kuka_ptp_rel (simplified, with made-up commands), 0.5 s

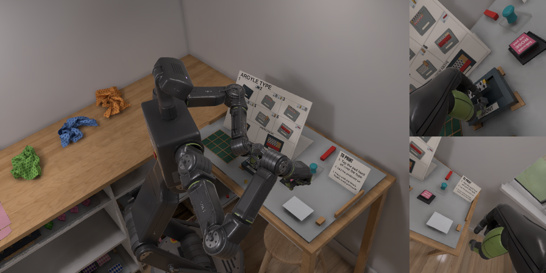R joints 129 98 -92 121 -82 88 -170, 340 -405 315, 0 -1 -100, 97 26 0, 5, tips 15 32 124, 15 61 125, 6 43 74, -10 41 66, -21 39 59. L joints 78 -3 -100 107 53 -115 127, 351 -45 66, -6 14 -99, -93 -37 0, 2, tips 15 -34 124, 16 -57 125, 7 -45 64, -10 -41 58, -22 -41 52. Torso joints 454. Base. Camera -145 -1233 1438, 17 72 -67, 94 -32 -11

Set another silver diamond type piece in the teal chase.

R: PTP_REL {A1 -0.03, A2 0.04, A3 -0.04, A4 0.01, A5 -0.03, A6 -0.05, A7 -0.03}
R: GRIP(5.2)
L: PTP_REL {A1 -2.02, A2 0.47, A3 -0.29, A4 0.52, A5 -2.01, A6 -0.60, A7 0.06}
L: GRIP(0.0)
